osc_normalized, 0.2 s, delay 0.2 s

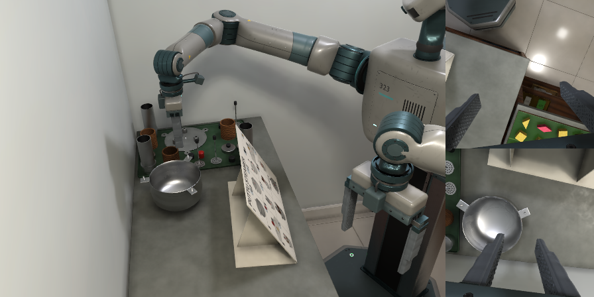R 613 -440 323, 0 0 -100, 48 88 0, 50. L 548 251 398, 0 0 -100, 0 100 0, 128. Base. Camera 1094 558 1050, -44 -69 -58, -82 57 -5

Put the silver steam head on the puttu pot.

[-0.096, -0.240, -0.139, 0.003, 0.002, -0.148, 0.21, 0.000, 0.000, 0.000, 0.000, 0.000, 0.000, -1.00, 0.000, 0.000, 0.000]
